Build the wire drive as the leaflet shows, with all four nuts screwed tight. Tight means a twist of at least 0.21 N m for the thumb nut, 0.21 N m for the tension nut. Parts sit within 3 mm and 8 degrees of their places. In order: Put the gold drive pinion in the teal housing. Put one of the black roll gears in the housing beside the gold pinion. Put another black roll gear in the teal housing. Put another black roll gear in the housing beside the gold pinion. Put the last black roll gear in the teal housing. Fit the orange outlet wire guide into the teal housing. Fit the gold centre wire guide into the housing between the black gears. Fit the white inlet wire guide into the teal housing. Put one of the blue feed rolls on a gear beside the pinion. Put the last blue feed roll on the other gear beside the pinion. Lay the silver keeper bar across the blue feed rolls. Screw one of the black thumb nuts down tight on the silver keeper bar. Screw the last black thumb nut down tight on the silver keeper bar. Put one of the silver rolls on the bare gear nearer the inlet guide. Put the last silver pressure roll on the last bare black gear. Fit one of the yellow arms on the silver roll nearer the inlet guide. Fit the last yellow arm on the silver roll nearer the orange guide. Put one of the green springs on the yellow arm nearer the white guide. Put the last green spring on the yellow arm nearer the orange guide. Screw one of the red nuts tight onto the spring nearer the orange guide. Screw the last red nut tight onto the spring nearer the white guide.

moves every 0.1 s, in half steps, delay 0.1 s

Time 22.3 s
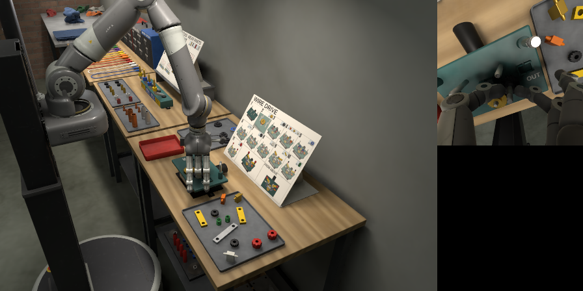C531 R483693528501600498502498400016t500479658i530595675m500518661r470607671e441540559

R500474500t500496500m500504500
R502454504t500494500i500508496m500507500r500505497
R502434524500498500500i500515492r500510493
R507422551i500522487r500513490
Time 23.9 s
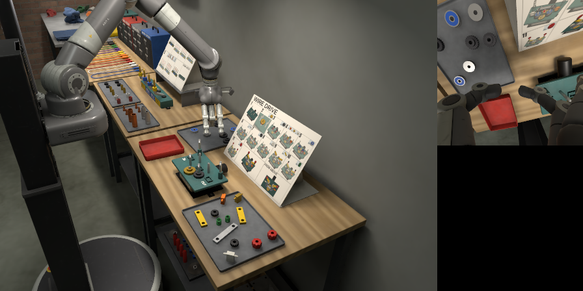C531 R494676604500600498514498401030t500472658i530625657m500525660r470624657e418546599

R518538619502494498500
R516540617502494500500
R517544615502494500500
R517548613502494498500
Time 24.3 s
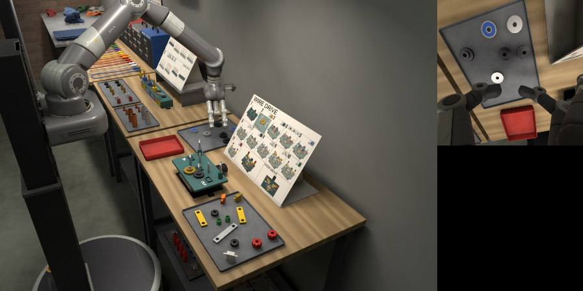C531 R497684627500600498518498402030t500472658i530625657m500525660r470624657e420558607

R517550611502494498500
R515548603502496498500
R513544575502496498500
R511536547
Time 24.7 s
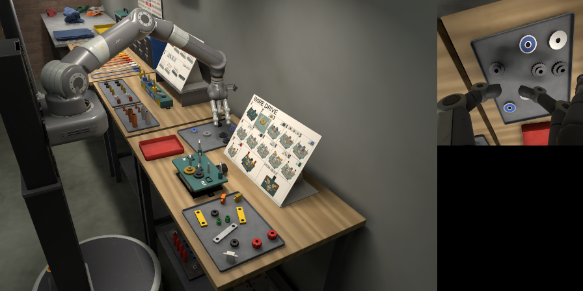C531 R500694652500600497522497402030t500472658i530625657m500525660r470624657e423578614

R507520520
R504506504
hold
hold
